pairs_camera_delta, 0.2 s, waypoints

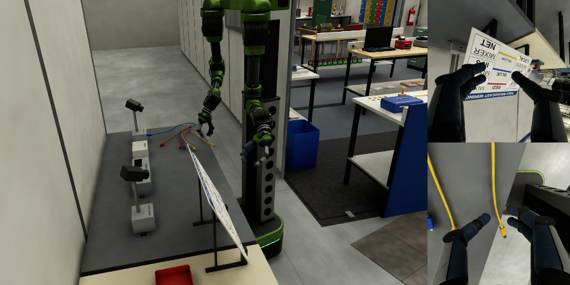R -52 -50 2114, 3 91 41, 84 -25 49, 28, tips 0 -23 146, 12 21 146, -12 22 146. L 157 79 1397, -51 80 -32, 76 25 -60, 44, tips 0 31 145, 12 -30 146, -12 -30 147. Base. Camera 899, -3 -91 -42

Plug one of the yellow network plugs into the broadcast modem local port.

R: position x=+4 y=-3 z=+6 rotation rx=+0.3 ry=+0.1 rz=+0.0 grip=-1 thumb thumb_x=+0 thumb_y=+1 thumb_z=+0 index index_x=+0 index_y=+0 index_z=+0 middle middle_x=+0 middle_y=+0 middle_z=+0 | L: position x=+0 y=+0 z=+0 rotation rx=+0.1 ry=-0.2 rz=+0.1 grip=+1 thumb thumb_x=+0 thumb_y=+0 thumb_z=+0 index index_x=+0 index_y=+0 index_z=+0 middle middle_x=+0 middle_y=+0 middle_z=+0 | base forward=+0 left=+0 turn_left=+0.0
